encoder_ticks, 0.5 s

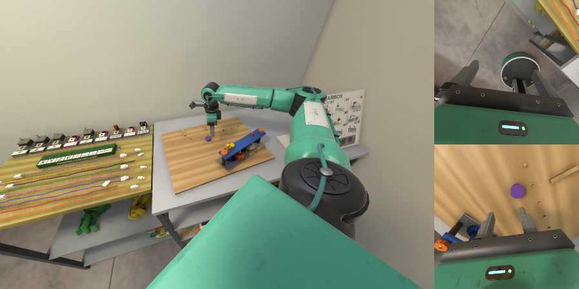R joints 80 72 -83 99 -93 88 -20, 551 -473 101, -1 1 -100, 74 -68 -1, 50. L joints 111 57 -97 109 104 -96 52, 534 299 267, 0 0 -100, 0 -100 0, 110. Torso joints 638. Base. Head -46 44. Camera 112 -59 583, 50 -51 -70, -72 -70 0
2961,2867,1100,3176,992,3050,1816,50,3314,2700,943,3287,3234,950,2637,110,638,0,0,2048,1528,2548

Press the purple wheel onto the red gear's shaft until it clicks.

2932,2811,1094,3088,970,3013,1889,50,3314,2700,943,3288,3235,950,2637,110,638,0,0,2048,1529,2548
